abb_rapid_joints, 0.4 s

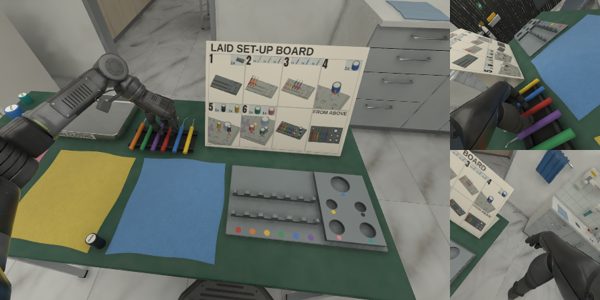R joints 22 101 0 108 95 -69 19, 410 -456 265, 0 0 -100, 100 0 0, 96, tips 15 -12 123, 21 106 124, 4 106 125, -13 107 122, -28 104 102. L joints 67 44 -59 71 103 -82 -70, 526 238 39, 0 0 -100, 0 100 0, 8, tips 15 -30 125, 15 -63 125, 6 -44 74, -10 -40 66, -22 -39 59. Torso joints 282. Base. Head 6 49. Camera 93 7 516, 62 7 -78, 10 -100 -1
T_ROB_R: MoveAbsJ [21.9,101.5,-0.2,108.2,95.1,-69.2,19.2], vmax, fine, tool0;
T_ROB_R: g_MoveTo 96.0;
T_ROB_R: Set_thumb [14.9,-12.0,123.1];
T_ROB_R: Set_index [21.1,105.6,124.2];
T_ROB_R: Set_middle [3.9,106.3,125.3];
T_ROB_R: Set_ring [-12.5,106.7,121.6];
T_ROB_R: Set_little [-28.2,104.4,102.2];
T_ROB_L: MoveAbsJ [67.3,43.7,-59.4,71.3,103.2,-81.6,-69.6], vmax, fine, tool0;
T_ROB_L: g_MoveTo 8.2;
T_ROB_L: Set_thumb [14.9,-29.9,124.8];
T_ROB_L: Set_index [15.3,-62.5,125.1];
T_ROB_L: Set_middle [6.3,-43.8,74.4];
T_ROB_L: Set_ring [-10.0,-40.3,66.2];
T_ROB_L: Set_little [-21.7,-39.1,59.4];
Set_torso [282.4];
Set_base [0.0,0.0,0.0];
Set_head [5.6,48.7];

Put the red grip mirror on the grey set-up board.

T_ROB_L: MoveAbsJ [65.9,43.2,-59.5,70.4,102.7,-80.5,-70.8], vmax, fine, tool0;
T_ROB_L: g_MoveTo 8.3;
T_ROB_L: Set_thumb [15.0,-29.8,124.8];
T_ROB_L: Set_index [15.6,-63.3,126.0];
T_ROB_L: Set_middle [6.0,-43.6,74.6];
T_ROB_L: Set_ring [-10.0,-40.3,66.7];
T_ROB_L: Set_little [-21.5,-39.1,59.3];
Set_base [-0.1,0.1,0.0];
Set_head [5.8,48.6];
